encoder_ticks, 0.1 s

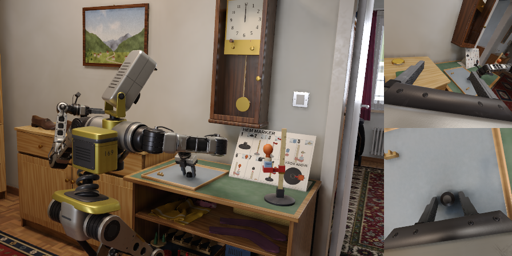R joints 82 32 -94 104 -123 74 72, 501 -86 25, 42 4 -91, 10 -100 0, 51. L joints 1 43 68 119 -70 88 -21, 325 417 327, 83 -56 -7, -56 -83 4, 110. Torso joints 237. Base. Camera -973 -1100 570, 81 56 -16, 57 -82 4
2978,2409,973,3230,651,2895,2868,51,2060,2534,2824,3403,1251,3046,1811,110,237,0,0,2048

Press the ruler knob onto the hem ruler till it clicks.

2978,2409,973,3230,651,2895,2868,0,2060,2534,2824,3403,1251,3046,1811,110,237,0,0,2048
